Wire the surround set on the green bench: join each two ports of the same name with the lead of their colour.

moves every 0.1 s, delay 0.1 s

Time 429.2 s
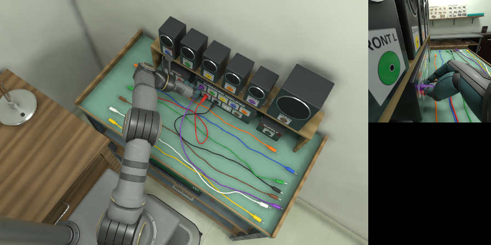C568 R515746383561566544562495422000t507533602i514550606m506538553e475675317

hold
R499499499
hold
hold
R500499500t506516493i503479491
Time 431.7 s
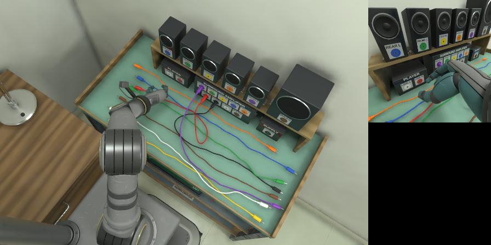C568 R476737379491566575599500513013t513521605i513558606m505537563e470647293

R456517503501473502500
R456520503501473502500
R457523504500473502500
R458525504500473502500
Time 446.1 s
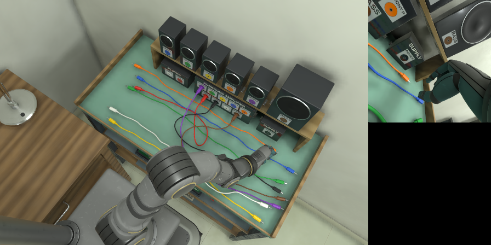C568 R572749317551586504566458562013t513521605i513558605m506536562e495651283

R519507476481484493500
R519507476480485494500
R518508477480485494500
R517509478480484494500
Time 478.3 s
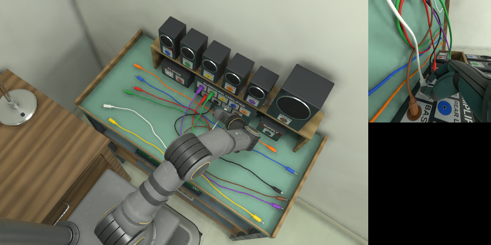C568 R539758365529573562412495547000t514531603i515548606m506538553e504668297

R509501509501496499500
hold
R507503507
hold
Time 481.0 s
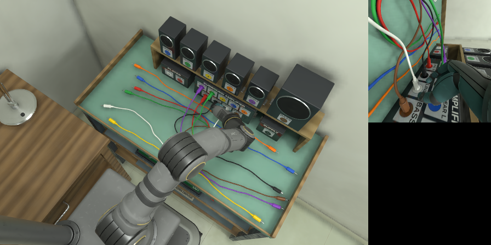C568 R538752365538573557420495560016t513519604i513558605m505537562e500662294

R497479463500521500500
R504486453500523500500
R511493446499524500500
R514497443499525500500
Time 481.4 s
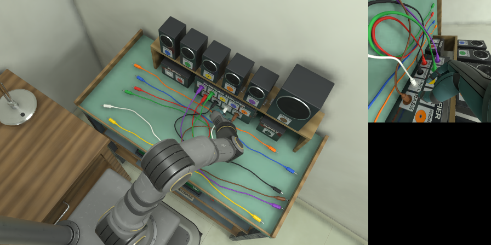C568 R537746355549573549433495574013t513521605i513558606m505537562e493651286

R516499442499525500500
R517500441500525500500
R517501441500525500500
R517501441500525500500
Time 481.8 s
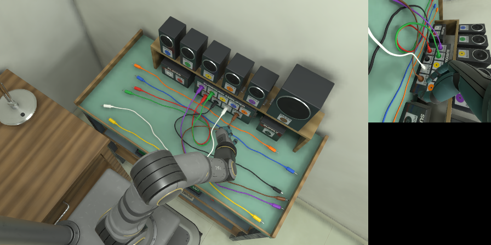C568 R543745334561573531459495591013t513521605i513558606m505537562e488646279

R517502442500525499500
R518502442500525499500
R520503445499525499500
R522503447499526500500
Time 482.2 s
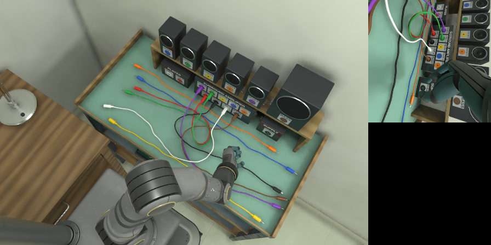C568 R548746317567572516482495598013t513521605i513558606m505537562e486643274

R523504451499526500500
R525505452500526500500
R524506451500525500500
R523506449500525500500
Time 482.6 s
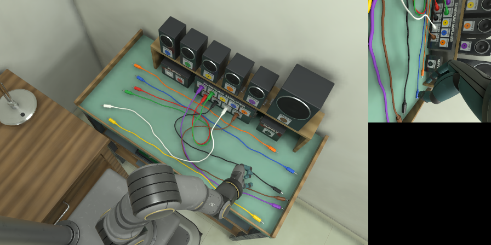C568 R556747298569572494513495599013t513521605i513558606m505537562e487643272

R520508447500525500500
R516510447500525499500
R509516454499522499500
R502520463499519499500
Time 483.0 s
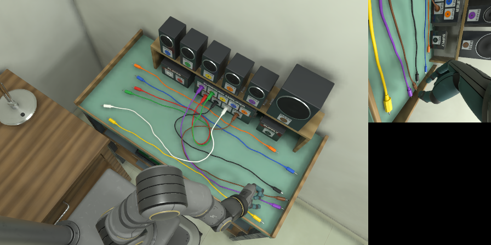C568 R562750281565572476539495592013t513521605i513558606m505537562e490644272

R498520474499514500500
R497516484500510500500
R498510492
R499505497
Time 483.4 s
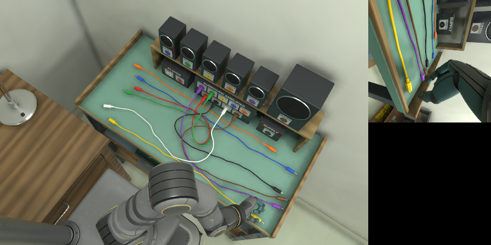C568 R561756272561572466553495585013t513521605i513558606m505537562e495648275

hold
hold
hold
R500504501
R500509501
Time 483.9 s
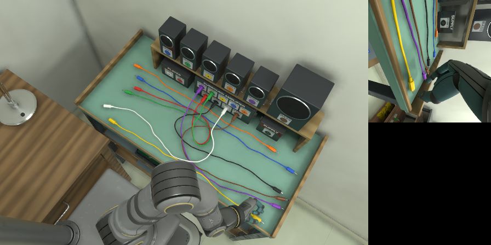C568 R561757272560572466554495584013t513521605i513558606m505537562e496649275

R501513501
R501515501
R502513502
R503511504
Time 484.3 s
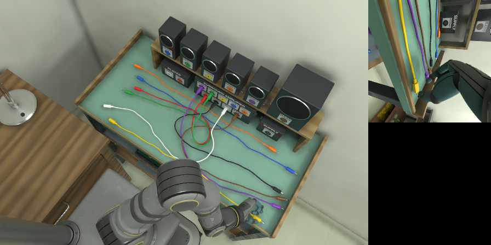C568 R561760272560572466554495584013t513521605i513558606m505537562e499651277

R503510505
R503509505
R502507503
hold
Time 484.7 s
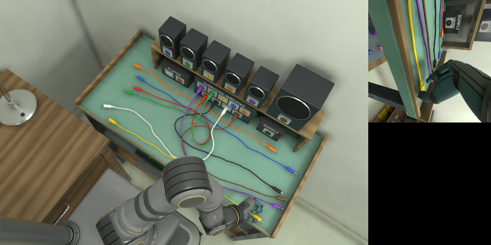C568 R562764273560572466554495584013t513521605i513558606m505537562e502655279

hold
hold
R500501498t501503500i500496500
R499501496t501505500i500494500
Rt501505500i500494500
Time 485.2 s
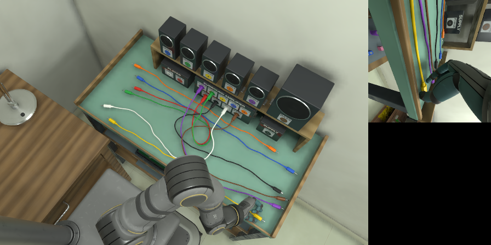C568 R562765273560572466554495584013t512521605i513557606m505537562e503655280

Rt501505500i500494500
R500500499t501505500i501494500
Rt501505500i501494500
R500500500t501503500i500497500
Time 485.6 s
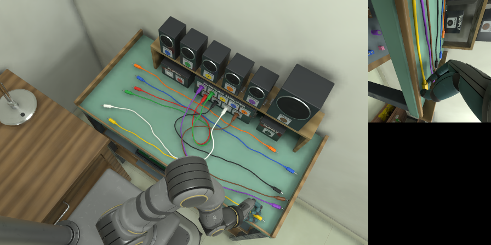C568 R562765272560572466554495584004t511526605i513550606m505537562e503655279

Rt502505499i501494498m500500499
Rt502509497i502489496m500500497
Rt502506498i502493497
Ri501494498m500500497
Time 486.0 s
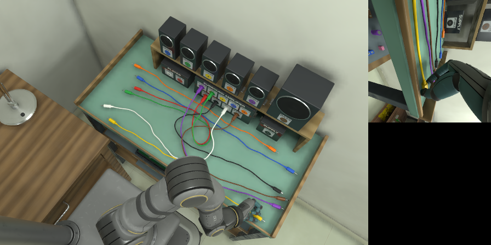C568 R562765272560572466554495584002t511527605i513548606m505537561e503655279

Rt502507498i501493498m500500497
Rt502509497i501491497
R500497500500498500500t502508497i501492497m500500497
R500492501500496500500t502509497i501491496
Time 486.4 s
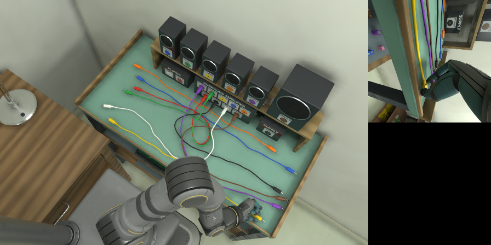C568 R561765272560572466554495584002t512528604i514548606m505537558e503655279

R499484506500492500500t501506498i501494498m500500497
R497479515500487500500
R494476530500483501500m500501499
R492475544500479501500
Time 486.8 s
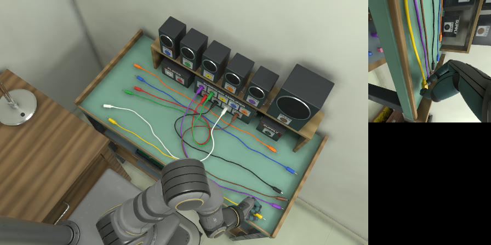C568 R561761274563572470548495588003t512527604i514548605m505537555e500652277

R488475553500477501500
R485476556500475500500
R482476554500475500500
R480476550500475500500
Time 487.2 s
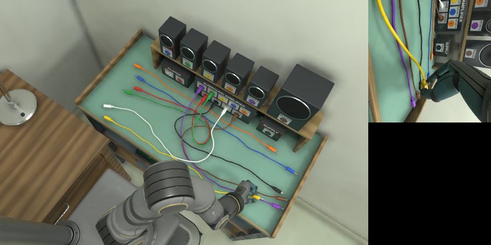C568 R558753289567572486526495597003t512527604i514548606m505538555e492646275

R477476546500475501500
R474476542499474501500
R472478538500474501500
R470480534500474501500
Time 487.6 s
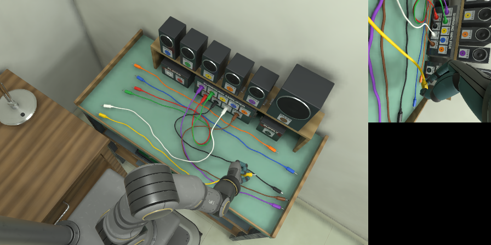C568 R551746305569573504498496600003t512527604i514548606m505538555e485642272

R469484531500475501500t501508498i501492497m500500499
R468487530500475501500t501510497i501490496
R470491533500475501500t501508498i501492497m500500498
R474493538500474501500t501506498i501495498m500500499
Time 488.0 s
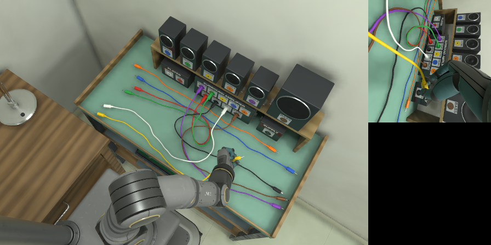C568 R541740316564573523471496596003t512527604i514548605m505538554e479640269

R478496544500474501500
R482499548500474501500m500500501
R483501551500475501500t501506499
R484502552500475501500
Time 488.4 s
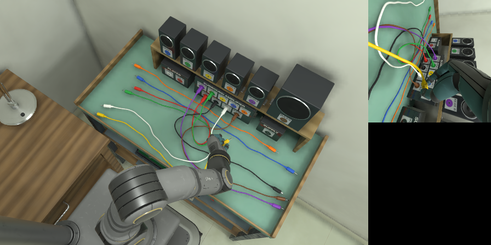C568 R533738330555574539445496584003t512527604i514548605m506538553e481641272

R485503553500475501500
R487504553500476501500
R492508550500479500500
R497512546501483500500
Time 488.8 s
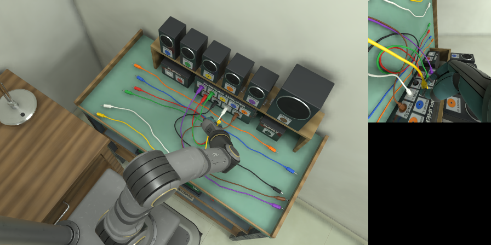C568 R528739347542574552425495566003t512527604i514548605m506538554e486645280

R504517537501489500500t501507498i500494498
R509519530t502509498i501492498
R511516522t501506498i500494498
R510510517
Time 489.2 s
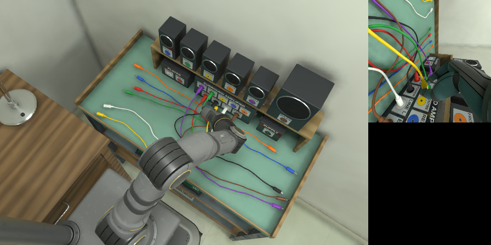C568 R528744360533574558416495554003t512527604i514548605m506538554e492652288

R507505510
hold
hold
hold
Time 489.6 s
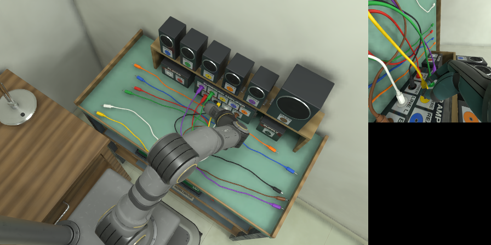C568 R530747365532574559415495553003t512527604i513548605m506538554e495656291

hold
R501499500
R501500500
R503501501
R504503502
R505503504
R505503505
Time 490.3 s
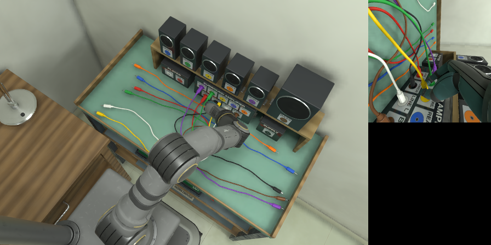C568 R531747365533574559416495553003t512527604i513548605m506538554e495656292

R505502505
R504500505
R503500503
hold
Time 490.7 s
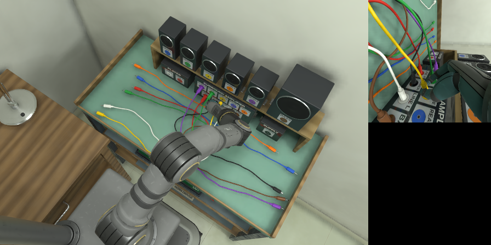C568 R532748367533574559416495553003t512527604i513548605m506538554e496658293

Rt501508498
Rt501509498i501493498
Rt501510497i502491497m500500499
Rt501511497i502490497
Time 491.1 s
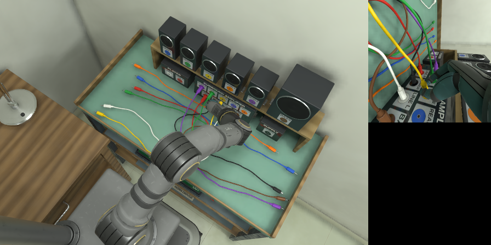C568 R532748367533574559416495553003t512527604i513548605m506538554e496658293

R501499501499501500500t501513496i502487496
R501498504497503502500i502487495
R502497506495504504500
R503497508495504504500
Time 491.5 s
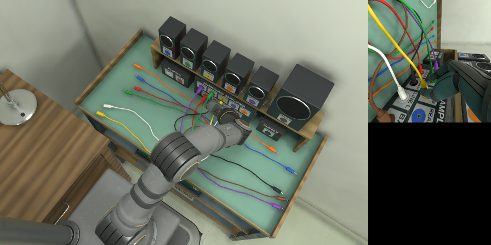C568 R533748367533575558416495554002t513528604i514548606m506538553e496658293

R504498509
R504499508498502501500
hold
hold
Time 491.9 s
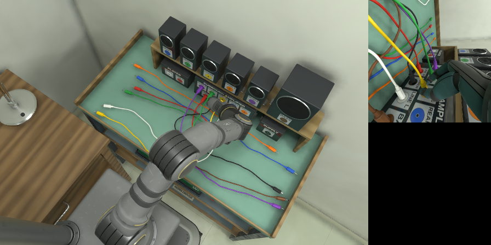C568 R533747369532578553418495557002t514528604i515547605m506538553e495658294

hold
hold
R504500504500497500500t500520492i502482492
R505501505500493500500t500524490i503479490
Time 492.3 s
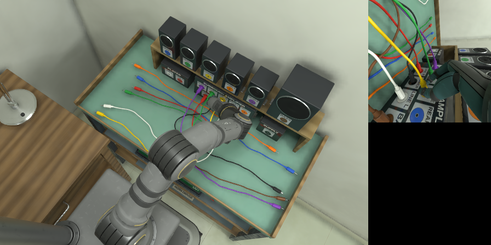C568 R533747369532579553418495558002t514528604i515547605m506538553e495658294

R507501506500490500500
R509501506501489500500i504478489
R509501507501490500500t499523490
R509500507500492500500
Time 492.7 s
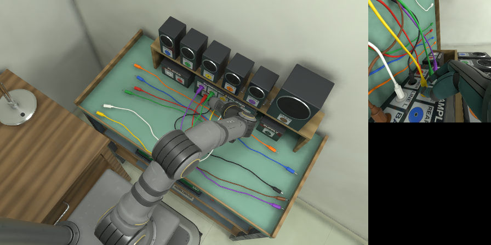C568 R534747369527579556413495549001t515529604i514547605m506538553e497661295

R507500506500493500500
R507500506500494500500
R507500506t497521491
hold
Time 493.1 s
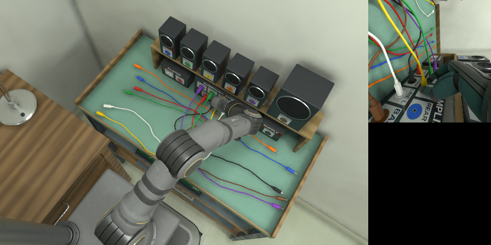C568 R535747370522579557409494542000t517530603i515549606m506538553e499664297

Rt499521491i503475488
R505501506
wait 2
R503501504
R501501501
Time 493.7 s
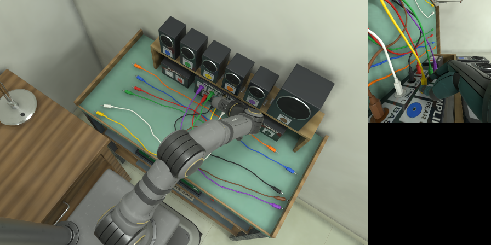C568 R535747370521579558409494541000t518531603i515550606m506538553e500664297

R500500499
R499500498
R499500498
hold
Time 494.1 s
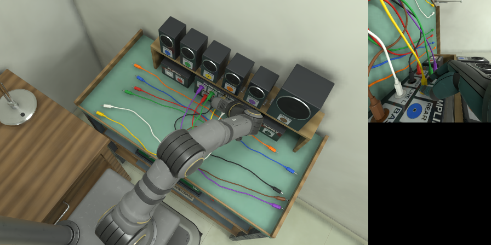C568 R535747370521579558409495541000t517531603i514550606m506538553e499663296

hold
Rt499514495i502481492m500500499
Rt499508497i501487495
hold
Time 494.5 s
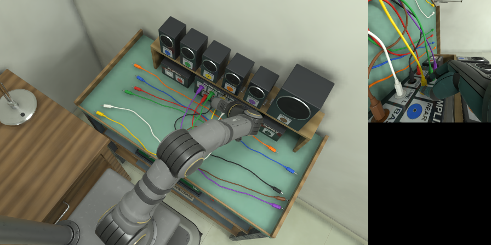C568 R535746370522578558409495541001t516530604i519550606m506538553e499663296

Rt499511496i495485494
Rt500509497i500487495
Rt501509497i502488496
hold
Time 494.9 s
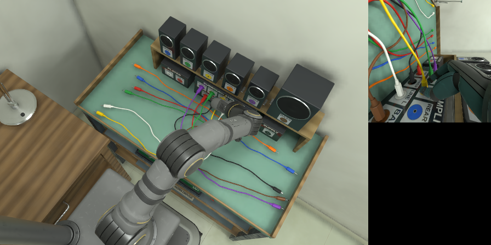C568 R534747369521579558409495541001t515530604i513550606m506538552e499663296

Rt501507498i501491497
R501499501t500502499i500497499
R501499502500501500500t500499500i500501500
R501499502500506500500t500498500i500501500
R500499501500510500500t500498500i500502500
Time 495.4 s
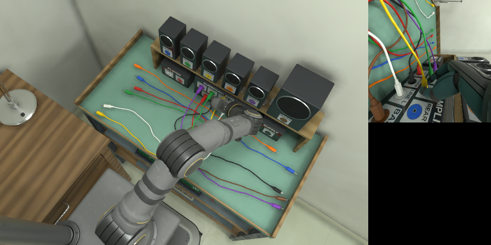C568 R534747369522579558409495541003t515529604i513551606m506538552e499663296

R499497499501511500500t500497500i500502500
R497493496502511500500t499494500i500507499m500500502
R494485492503513501500t498494500m500500504
R493477488504516501500t498496501i500504500m500499507
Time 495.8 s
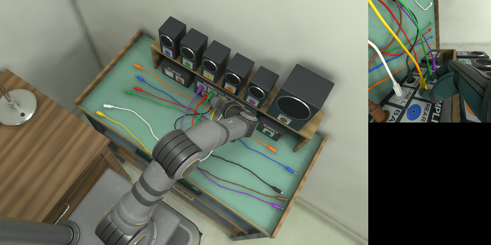C568 R534745369528578556415494552009t515524604i513555606m506538553e497660295

R494473482505518500500m500499506
R500475476506520500500m500499506
R512481471507522499500t499500500m500499503
R525488467507524499500m500500502
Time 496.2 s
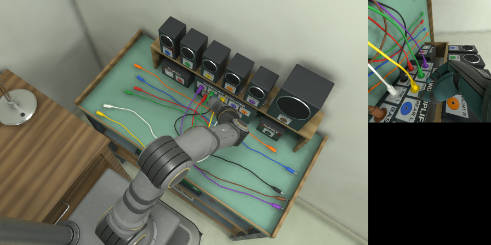C568 R533737364539575553427490567013t513521605i513558606m506536560e491651288

R535494465507525498500m500500501
R541498464506526498500
R544501463505526497500
R546502463504526497500
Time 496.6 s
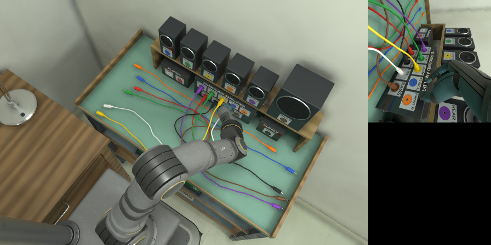C568 R544735352554570546447486584013t513522604i513558606m506536562e489647282

R546504463503526497500
R546505464502526497500
R546508464501527498500
R545511465500527498500
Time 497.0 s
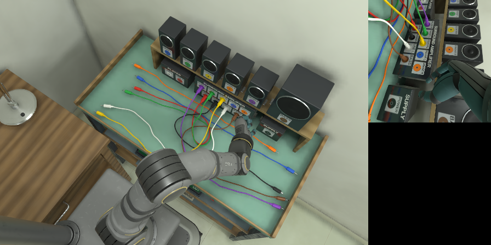C568 R559736340567567531473484595013t513521604i513558606m506536562e491647280

R544514466499527499500
R544517467498527500500
R544520467497526501500
R544522467496526501500
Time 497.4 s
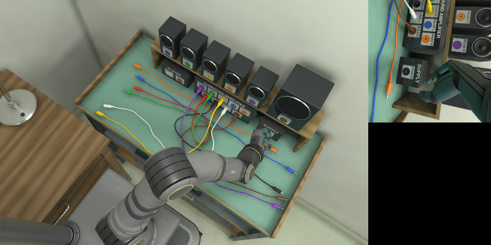C568 R574741329574567509501485599013t513521604i513558606m506536562e494650282

R543523468496526502500
R542525469496526503500
R539527472496526504500
R534530477497524504500
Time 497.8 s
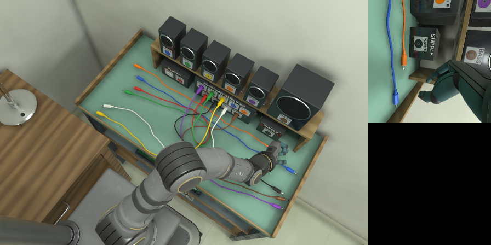C568 R587749318571569486529489595013t513521604i513558606m506536562e499656287

R523532485497521504500
R513532493498516504500
R505528499499510503500
R501522500499506502500
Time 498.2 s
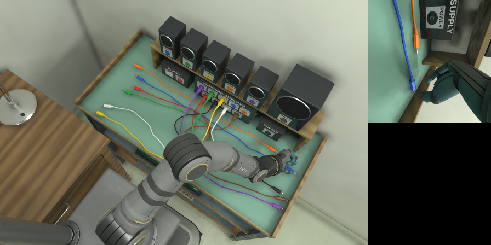C568 R594759312563571469550494586013t513521604i513558606m506536562e502665294

R500513500
hold
hold
R500501500
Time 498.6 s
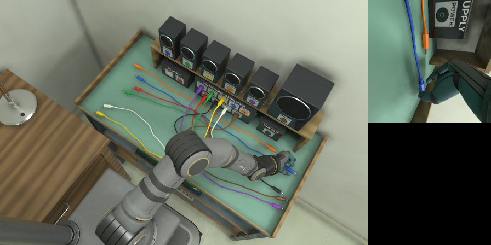C568 R594763312561572466553495585013t513521604i513558606m506536562e503669298

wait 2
R501503499t500503500i500495499
R500506499t500505500i500493499
hold
R500503500t500504500i500496500
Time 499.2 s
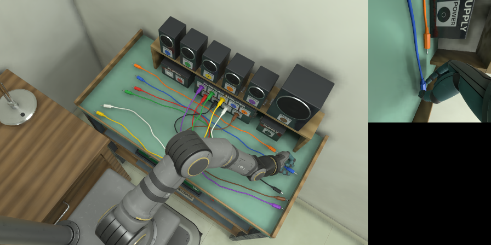C568 R594764312561572466553495585009t513523604i513554605m506536562e503670298

Rt500504500i500496500
Rt501504500
Rt501505500i501495500
Rt501503499i500497499
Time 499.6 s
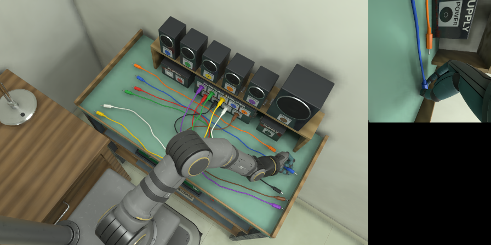C568 R594765312561572466553495585003t512527605i513550605m506536562e503670298

Rt502508497i502492497m500500499
Rt502513495i502488495m500500497
Rt502509497i502492497
Rt501505499i500496499m500500497
